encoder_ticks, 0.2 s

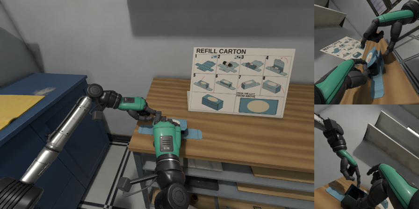R joints 24 18 -60 123 -61 -62 67, 489 39 92, 84 10 -53, 53 6 85, 51, tips 15 1 124, 15 92 125, 6 44 74, -10 40 66, -22 39 60. L joints 45 29 -20 90 85 -78 -53, 558 103 43, 9 -34 -94, -21 91 -35, 0, tips 33 -78 95, 29 -110 121, 6 -41 64, -10 -38 59, -22 -37 55. Torso joints 188. Base. Camera 177 10 427, 79 9 -61, 10 -99 -2
2326,2258,1368,3453,1358,1344,2810,51,15,1,124,15,92,125,6,44,74,-10,40,66,-22,39,60,2564,2378,1817,3076,3015,1164,1445,0,33,-78,95,29,-110,121,6,-41,64,-10,-38,59,-22,-37,55,188,0,0,2048

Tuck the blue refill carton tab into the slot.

2322,2255,1365,3405,1322,1362,2858,52,15,1,124,15,92,125,6,44,74,-10,40,67,-21,39,60,2565,2378,1815,3075,3012,1163,1446,0,33,-79,94,29,-109,122,6,-40,64,-10,-38,59,-22,-37,55,188,0,0,2048
